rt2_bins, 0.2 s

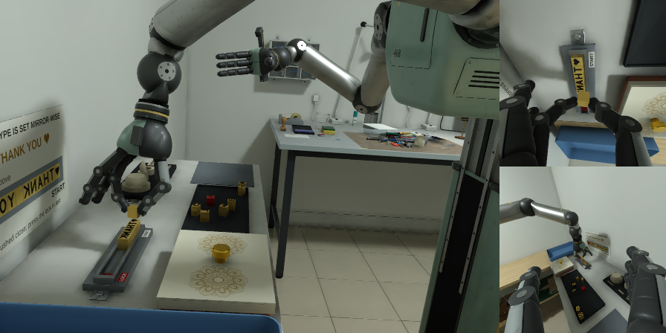R 454 -292 1124, 47 88 -7, 87 -48 -12, 126, tips 0 -75 145, 23 74 147, 0 74 147, -23 74 147. L 639 162 885, 12 30 -95, -98 17 -8, 13, tips 0 17 144, 23 -78 145, 0 -14 146, -23 -77 145. Base. Camera 474 819 1152, -5 -96 -27, -100 3 7

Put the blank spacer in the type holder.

0 128 128 128 128 128 128 0 128 128 128 128 128 128 128 128 128 128 128 128 134 149 123 132 125 152 255 128 128 128 128 128 128 128 128 128 128 128 128 128 128 128
